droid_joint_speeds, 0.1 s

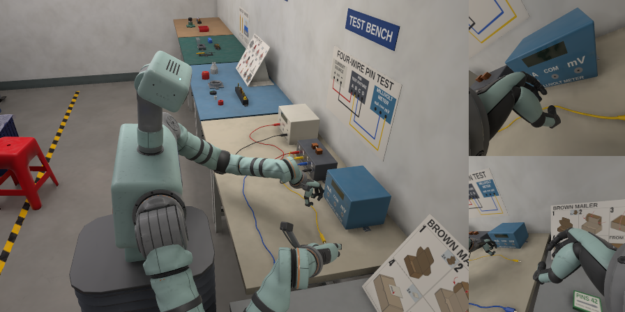R joints 12 42 22 134 99 -92 85, 419 -250 1055, 12 78 -61, 99 -15 0, 17, tips 14 19 90, 14 60 91, 6 37 62. L joints 46 25 -36 95 42 -104 113, 582 111 877, 16 -23 -96, -88 -48 -3, 17, tips 14 -19 90, 14 -60 92, 5 -37 62. Torso joints 250. Base. Camera 97 -833 1709, 16 84 -52, 98 -20 -1

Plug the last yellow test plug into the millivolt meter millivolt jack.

[0.00, -0.01, 0.00, 0.00, -0.01, 0.00, -0.01, 0.78, 0.000, 0.000, 0.000, 0.000, 0.000, 0.000, 0.000, 0.000, 0.000, 0.11, -0.03, -0.27, -0.12, 0.07, 0.59, -0.61, 0.79, 0.000, 0.000, 0.000, 0.000, 0.000, 0.000, 0.000, 0.000, 0.000, 0.002, 0.000, 0.000, 0.00]
